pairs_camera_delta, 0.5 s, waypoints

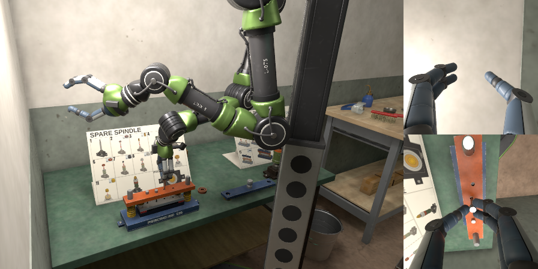R -143 157 1079, -5 94 34, 49 32 -81, 4, tips 0 -10 145, 12 11 146, -12 11 146. L -350 -101 773, -100 -8 -4, -9 93 37, 50, tips 0 35 145, 12 -33 146, -12 -33 147. Base. Camera 1489, 4 -93 -37

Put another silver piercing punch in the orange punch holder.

R: position x=-1 y=+30 z=+12 grip=-2 thumb thumb_x=+0 thumb_y=+1 thumb_z=+0 index index_x=+0 index_y=-1 index_z=-1 middle middle_x=+0 middle_y=+0 middle_z=+0 | L: position x=+0 y=+0 z=+1 rotation rx=-0.1 ry=+0.0 rz=+0.0 grip=+1 thumb thumb_x=+0 thumb_y=+0 thumb_z=+0 index index_x=+0 index_y=+0 index_z=+0 middle middle_x=+0 middle_y=-1 middle_z=+0 | base forward=+0 left=+0 turn_left=+0.0
